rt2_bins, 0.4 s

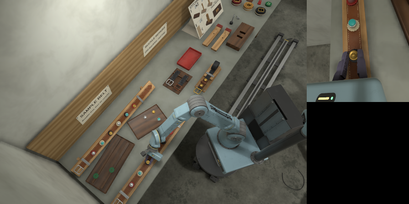R 663 1 43, 58 50 -64, 66 -76 0, 21. Base. Camera 639 283 1419, -9 -44 -89, -96 29 -5

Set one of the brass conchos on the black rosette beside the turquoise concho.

0 128 128 127 128 128 128 143 128 128 128
